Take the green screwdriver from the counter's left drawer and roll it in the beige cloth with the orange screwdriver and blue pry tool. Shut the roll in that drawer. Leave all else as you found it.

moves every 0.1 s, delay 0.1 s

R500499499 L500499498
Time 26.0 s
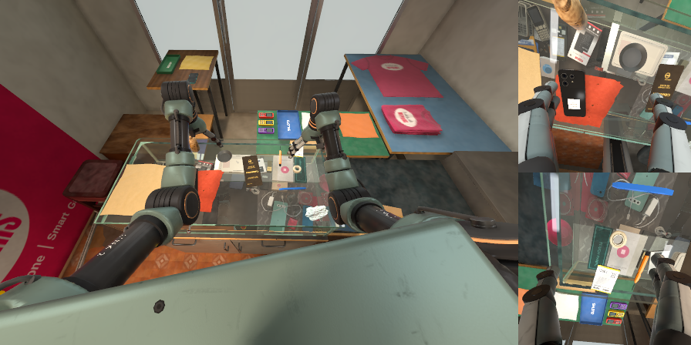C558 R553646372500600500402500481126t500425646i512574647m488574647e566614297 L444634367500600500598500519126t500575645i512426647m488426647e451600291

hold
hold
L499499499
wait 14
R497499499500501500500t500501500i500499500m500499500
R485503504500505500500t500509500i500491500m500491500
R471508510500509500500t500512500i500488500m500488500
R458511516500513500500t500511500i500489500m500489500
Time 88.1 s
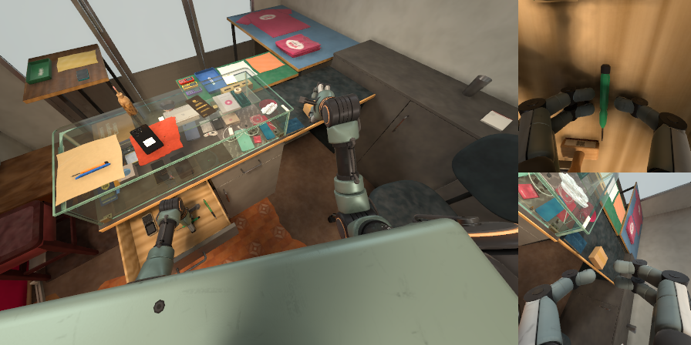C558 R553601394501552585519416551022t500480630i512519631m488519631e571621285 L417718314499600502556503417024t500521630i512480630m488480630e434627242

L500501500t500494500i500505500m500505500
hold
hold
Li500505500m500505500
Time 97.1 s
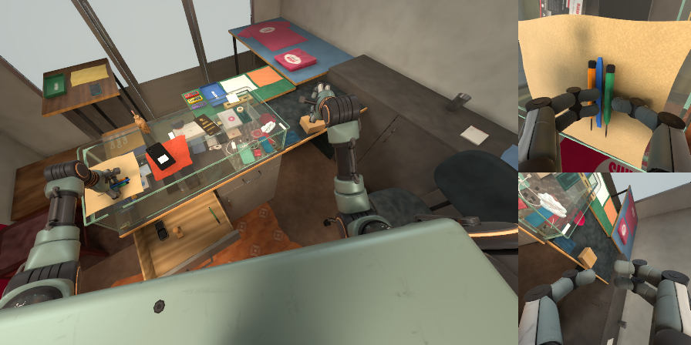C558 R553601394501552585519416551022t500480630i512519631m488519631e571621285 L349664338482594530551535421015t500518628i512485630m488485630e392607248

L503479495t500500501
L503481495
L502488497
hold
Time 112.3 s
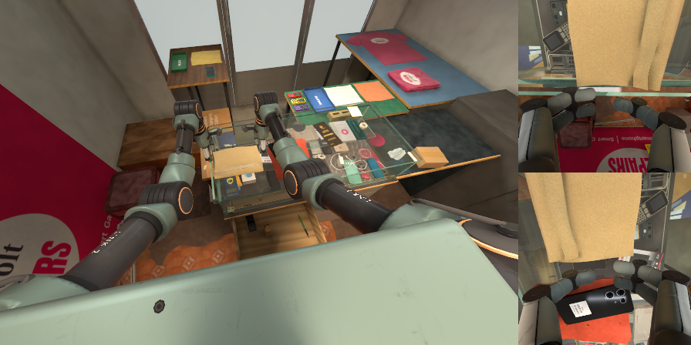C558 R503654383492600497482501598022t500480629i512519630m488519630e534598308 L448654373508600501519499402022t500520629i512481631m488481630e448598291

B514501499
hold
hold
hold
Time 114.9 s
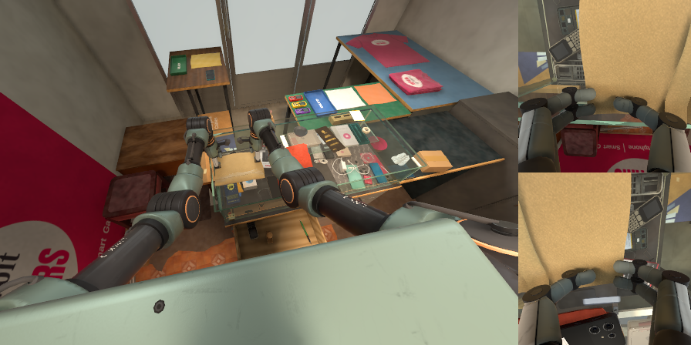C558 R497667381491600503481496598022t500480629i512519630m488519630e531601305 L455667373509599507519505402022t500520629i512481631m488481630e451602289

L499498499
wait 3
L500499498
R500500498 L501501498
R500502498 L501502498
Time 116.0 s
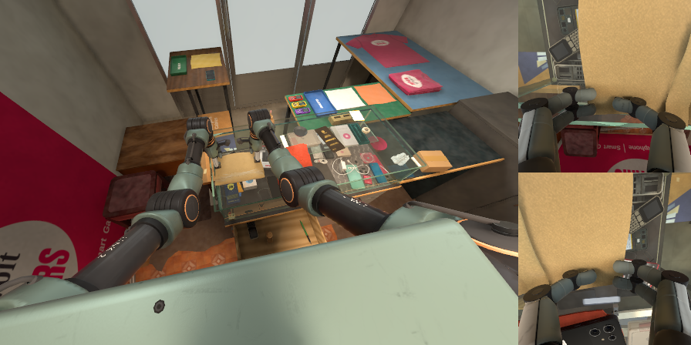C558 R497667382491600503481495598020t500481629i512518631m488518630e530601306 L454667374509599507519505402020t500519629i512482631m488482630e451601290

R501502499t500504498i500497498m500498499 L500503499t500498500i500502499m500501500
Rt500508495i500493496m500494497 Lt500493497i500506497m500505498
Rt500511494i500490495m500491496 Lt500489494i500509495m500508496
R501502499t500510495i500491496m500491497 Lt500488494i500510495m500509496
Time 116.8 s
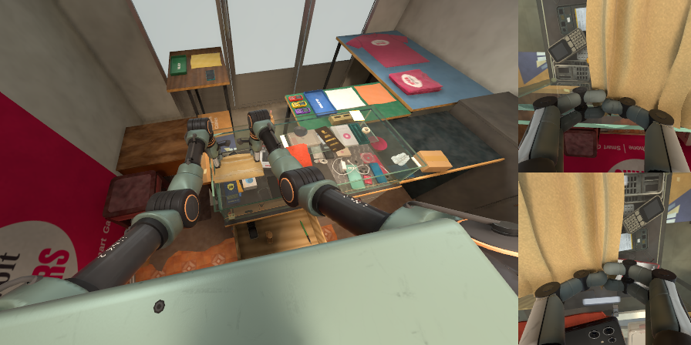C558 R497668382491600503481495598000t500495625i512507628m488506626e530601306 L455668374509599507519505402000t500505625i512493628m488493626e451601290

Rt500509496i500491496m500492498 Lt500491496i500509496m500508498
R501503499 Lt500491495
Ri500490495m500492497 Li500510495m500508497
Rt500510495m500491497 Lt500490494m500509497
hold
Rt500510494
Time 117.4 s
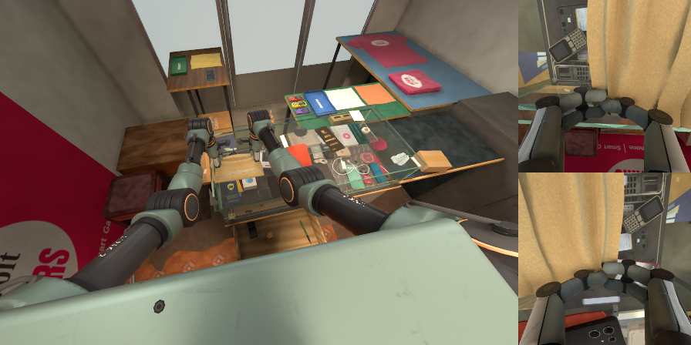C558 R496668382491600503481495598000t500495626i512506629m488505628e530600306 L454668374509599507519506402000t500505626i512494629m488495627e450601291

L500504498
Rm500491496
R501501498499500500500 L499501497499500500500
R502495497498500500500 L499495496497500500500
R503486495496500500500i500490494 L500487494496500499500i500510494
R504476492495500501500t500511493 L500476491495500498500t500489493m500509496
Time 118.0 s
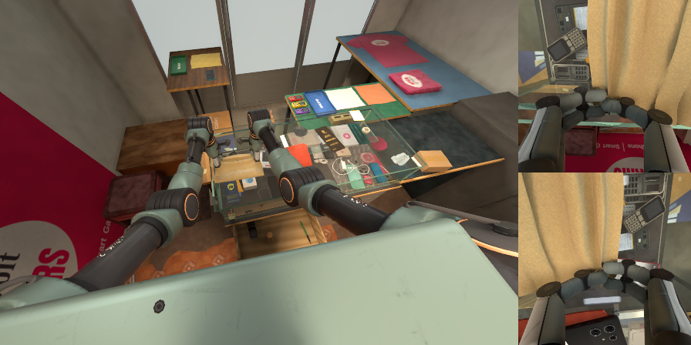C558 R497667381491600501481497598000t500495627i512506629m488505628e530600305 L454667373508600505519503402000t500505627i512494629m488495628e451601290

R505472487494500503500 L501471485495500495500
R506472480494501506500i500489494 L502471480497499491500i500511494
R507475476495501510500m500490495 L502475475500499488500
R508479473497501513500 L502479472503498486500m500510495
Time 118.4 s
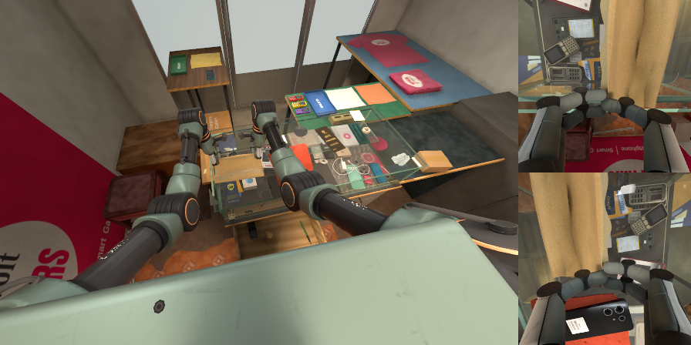C558 R498656375485599493482504598000t500495627i512506630m488505628e531603303 L456656366518598500519496402000t500505627i512494630m488495629e451603288

R509485470499502515500 L502485469505498485500
R509490468501503516500 L503490467507498485500t500488492
R510496466502503515500t500512492i500489493 L503496464509497487500
R510501465503503513500 L503501464509497490500i500512493
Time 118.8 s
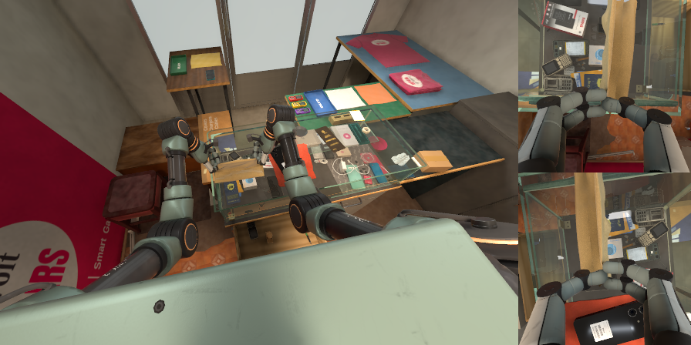C558 R500650364466594494484501599000t500495627i512506630m488505629e538614292 L458650356536593508521500402000t500505628i512494630m488495629e448615274

R510507466504503510500 L504507465508496492500m500510494
R509511469506503508500m500489494 L503511469508496494500i500512492
R508514473508504507500i500489493 L502514472509496496500
R507516477509505506500 L502516476510496498500i500512492m500511494
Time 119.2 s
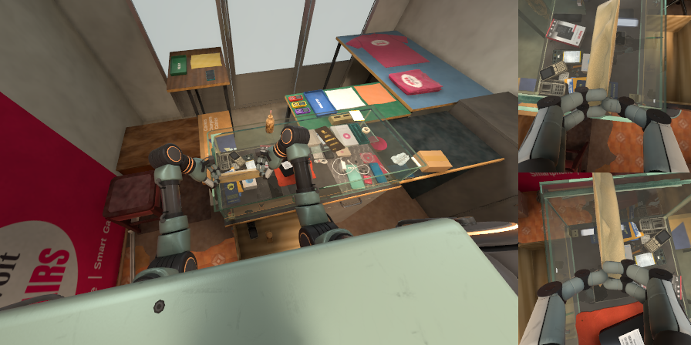C558 R503653350451587503489491599000t500495628i512506630m488505629e544624275 L460653342546586523528510404000t500505628i512494631m488495629e449624256

R506515481509505505500t500509494i500492495m500493496 L501515479510496499500t500491494i500509494m500507496
R506513484509504504500t500494503i500507503m500508504 L501513483509496499500t500507503i500494502m500492504
R505509488506503503500t500476508i500523507m500524508 L500508488506497499500t500525508i500477507m500474508
R504505492503501502500t500468509i500531508m500531509 L499505492t500529508i500469507m500472509
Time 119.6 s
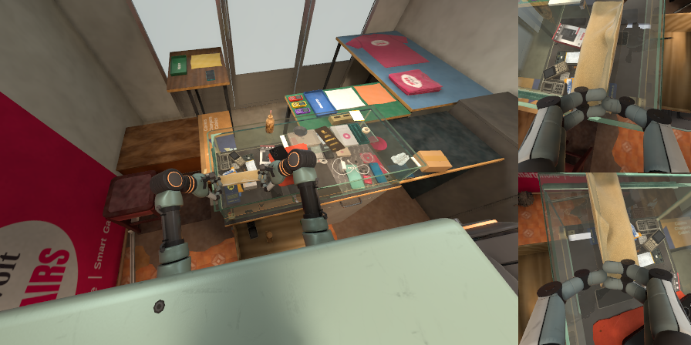C558 R505659343446583516496478597000t500493629i512507631m488508631e548627258 L462659334546581536533522408000t500507629i512492632m488493631e451628239

R501503496i500527506 L500503495502499500500t500526506i500473506m500474506
R500501497499500500500t500484502m500515502 L501502497501500500500t500515502i500484502m500485502
R500499495498500500500t500494500 L501499496
R501497493498500500500 L501496494498501499500
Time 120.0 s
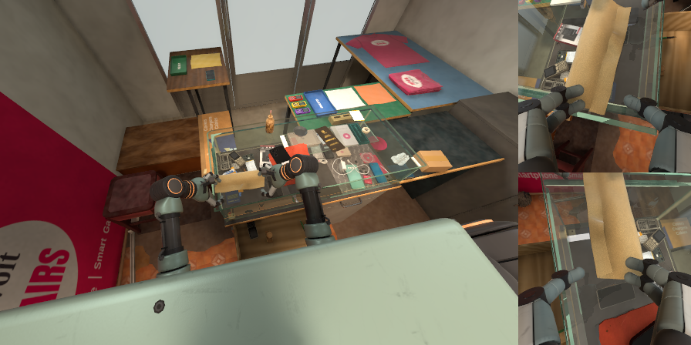C558 R505660341445582517497478597057t500463637i512537639m488536639e550628254 L462661332546580538534524409055t500536637i512463639m488464639e452628234

R503492493498499499500 L500492492498500500500
R505486494 L497485493499500501500
R504481503500500498500 L493481501500500502500t500501501
R502480514501501497500 L488480514500500503500
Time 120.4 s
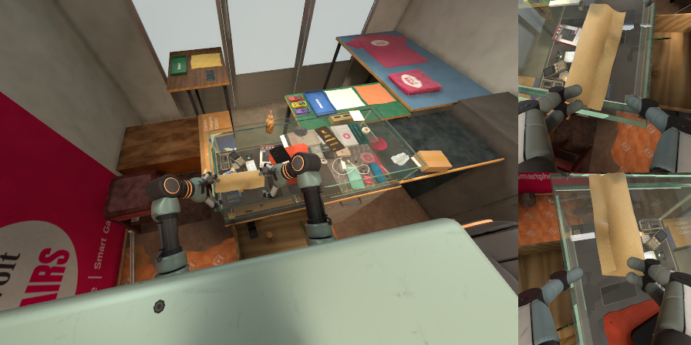C558 R507656339446583515496480598059t500462637i512538639m488538639e550628254 L461656330546581536533522408059t500538637i512462639m488462639e452628234

R497483528500500496500 L483485530498502505500t500501500
R492491540495500495500 L480492544495504508500
R488497548491500493500 L479497553491505512500
R488500549489500490500 L480499553489506515500
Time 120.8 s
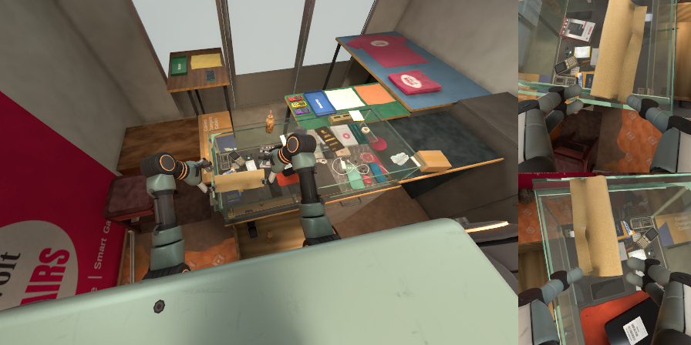C558 R505651353452587512495484599059t500462637i512538639m488538639e547626268 L453652345539587531528521406060t500539637i512462639m488462639e446626250

R489499545490500487500 L482498549488507515500
R491498537492499484500 L485498542489507514500
R491498531495499483500 L486498536491506513500
R491498527498499483500 L487498532492505512500
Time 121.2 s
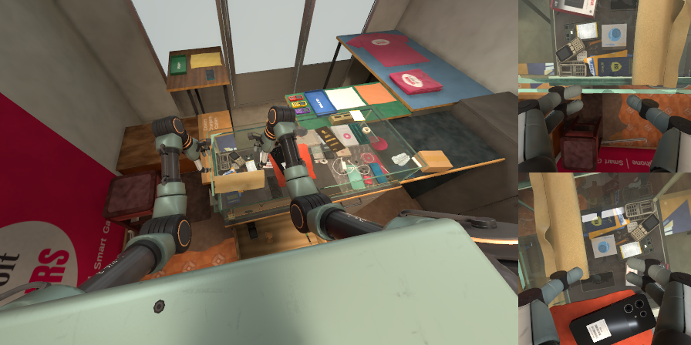C558 R501652369470595498492500600059t500462637i512538639m488538639e538614291 L445652363522597511515508401060t500539637i512462639m488462639e444613276

R492499522500500486500 L489499526493504509500
R493499521502500487500 L491500524494504508500
R496500514502500491500 L494500515496503506500
hold
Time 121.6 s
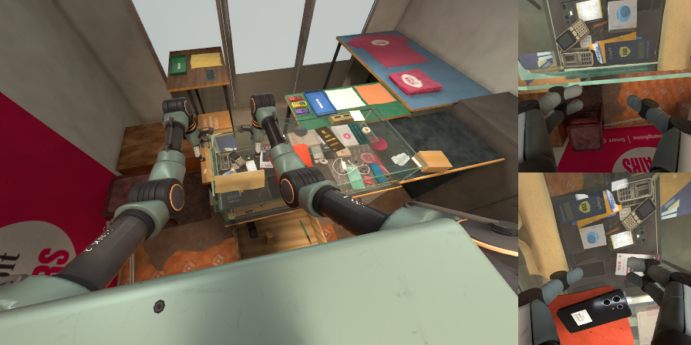C558 R498652379489599497492502600059t500462637i512538639m488538639e531601305 L441652374511599501509500400060t500539637i512462639m488462639e442596294

R501499499 L500499498
hold
hold
hold
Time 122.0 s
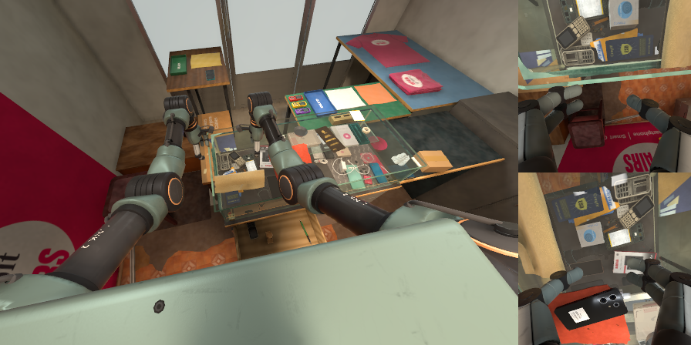C558 R498652381492600498492501600059t500462637i512538639m488538639e530599306 L440652376508600500508499400060t500539637i512462639m488462639e442593297

L500500499
R500500500 L500500499
hold
L501499498
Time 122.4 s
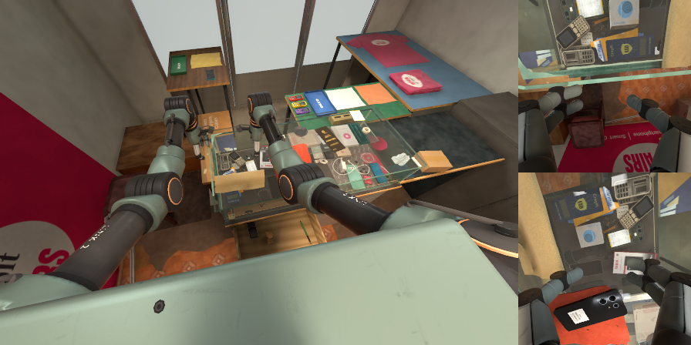C558 R498652381492600498492501600059t500462637i512538639m488538639e530599306 L440652376508600500508499400060t500539637i512462639m488462639e442593296

hold
hold
B499499501
B492495504
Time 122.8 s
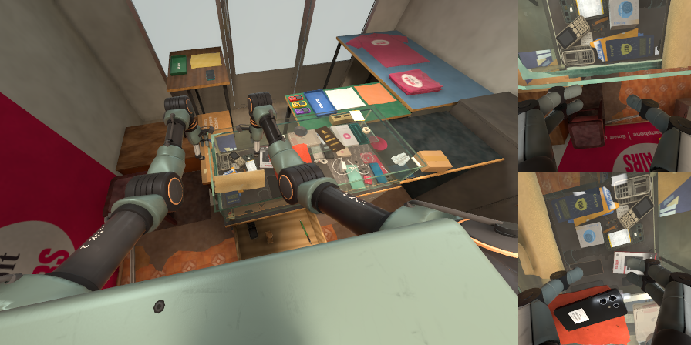C558 R498652381492600498492501600059t500462637i512538639m488538639e530599307 L440652376508600500508499400060t500539637i512462639m488462639e442593297

B479487509
B466478514
B457471518
B453468519
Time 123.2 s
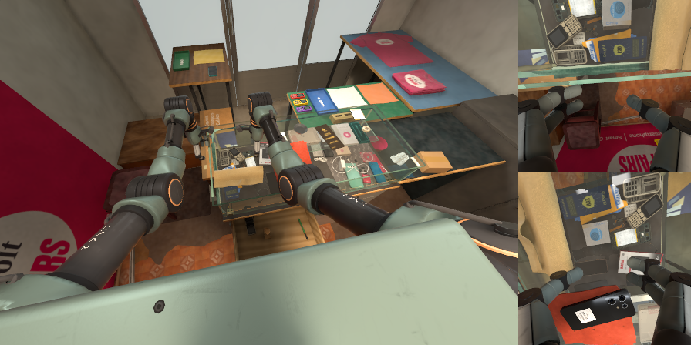C558 R499653379492600498492502600059t500462637i512538639m488538639e531599305 L441653375509600499508498400060t500539637i512462639m488462639e443593296

B454470519
B460474517
B472481513
B486490507
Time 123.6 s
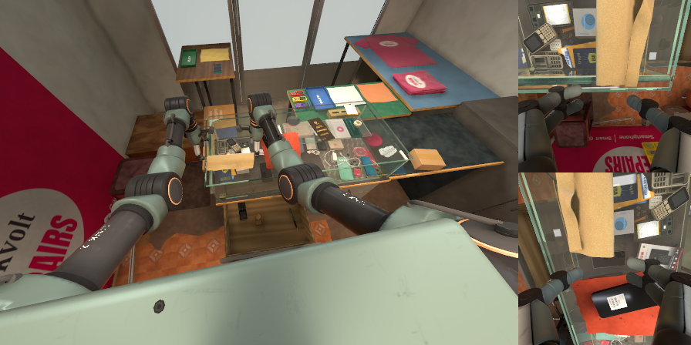C557 R497652382491600499492500600059t500462637i512538639m488538639e527599310 L439652378508600500508500400060t500539637i512462639m488462639e439593301

hold
hold
hold
hold
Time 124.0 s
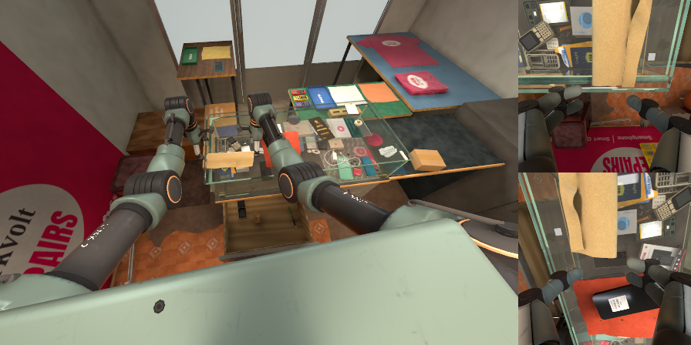C558 R498653381492600498492501600059t500462637i512538639m488538639e530598306 L440653377509600499508499400060t500539637i512462639m488462639e442592296

hold
hold
hold
hold
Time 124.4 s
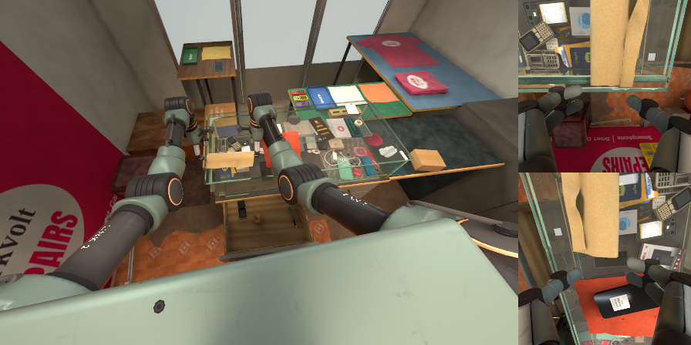C558 R498652381492600499492501600059t500462637i512538639m488538639e529599307 L440652376508600500508499400060t500539637i512462639m488462639e441593297

hold
hold
R495504497501500504500 L507504498501500500500
R491510494502500508500 L513510496502500500500
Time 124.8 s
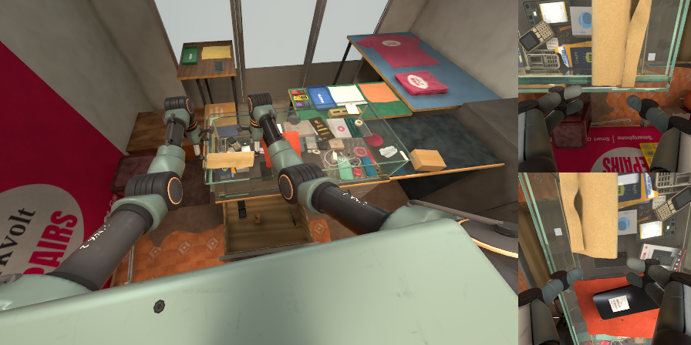C558 R498652381491600498492501600059t500462637i512538639m488538639e530599306 L440653376509600500508499400060t500539637i512462639m488462639e442592296

R490515494503500509500 L516514496502500501500
R491516496503500508500 L514516498502500501500
R493517497502500505500 L510517498
R497516499501500503500 L504515499501500500500
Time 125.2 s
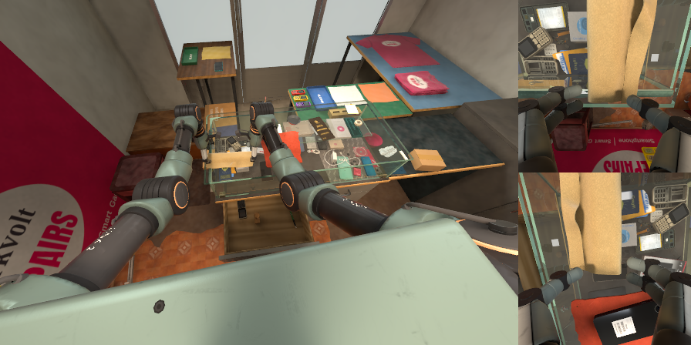C558 R492659380480598502492496600059t500462637i512538639m488538639e531603303 L446660376508600502508502400060t500539637i512462639m488462639e445595295

R499513499 L501512499
R500509498 L500509498
R500504498 L500504498
hold
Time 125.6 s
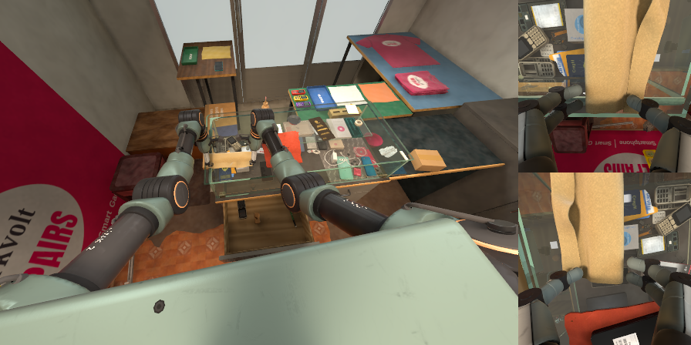C558 R492664380478597502492496600059t500462637i512538639m488538639e532604303 L447665376508600503508502400060t500539637i512462639m488462639e445594295

Rt500498501
Lt500501501
Rt500501498i500496494m500496494 Lt500499498i500504494m500504494
R500503498t500511493i500488492m500489492 L500502498t500489493i500512492m500512492
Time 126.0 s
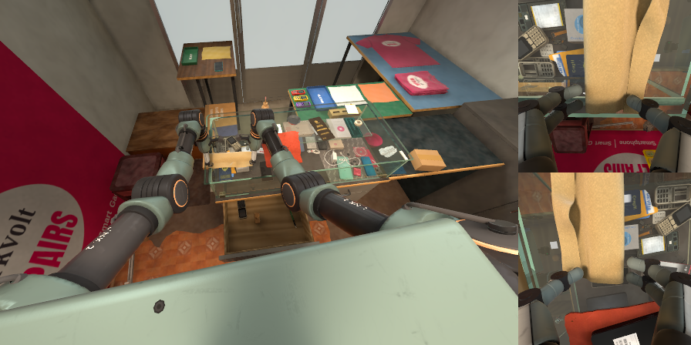C558 R492664380478597502492496600058t500462637i512538639m488538639e532603303 L447665377508600503508502400060t500539637i512462639m488462639e445594296

R500504498t500509495i500497499m500498499 L501504498t500492498i500503500m500503500
R500504498t500504499i500499502m500499502 L501504498t500501500i500501497m500501497
R500503499t500506498i500496500m500496500 L501503499t500496497i500501497m500501497
R500504498t500512495i500488496m500489497 L500504498i500502496m500501496
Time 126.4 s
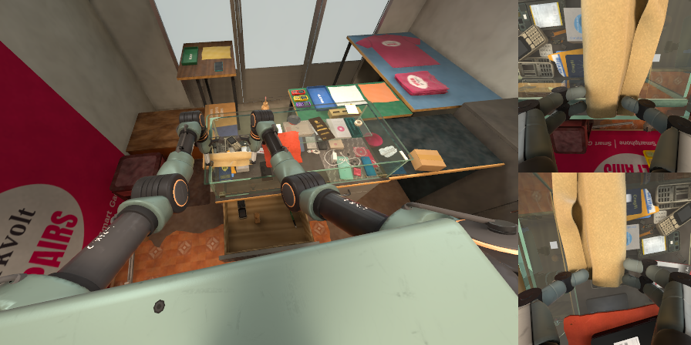C558 R492666380478597503492495600044t500470632i512532636m488531634e532603303 L447666377508600503508502400046t500532633i512468634m488468634e445594296

R501505498t500512495i500488496 L500504498t500501497i500503498m500502498
Rt500515492i500484491m500483492 Lt500502500i500506500m500505500
R501502498t500513494i500486492m500486493 Lt500495501m500505500
Rt500509496m500490495 Li500505500m500505500
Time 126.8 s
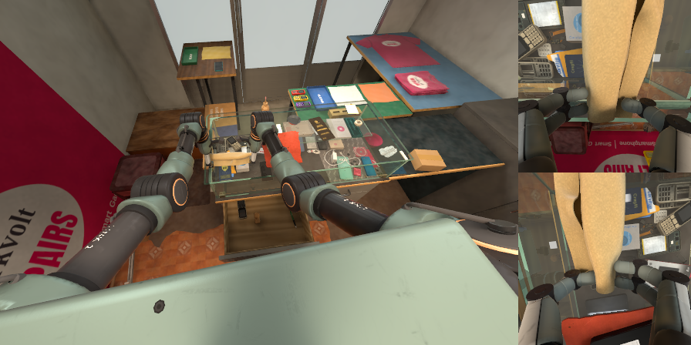C558 R492667380478598503492496600014t500485625i512517629m488517628e532603303 L447667377508600503508502400041t500530629i512473631m488472630e445593296

Rt500504500i500495498m500495499 Lt500495501i500506500m500505500
Rt500500502i500498501m500499502 Li500506499m500505500
Rt500499503i500500502m500501503 Lt500499500m500505500
Rt500500502i500499502m500499502 Lt500499500i500505499m500505500
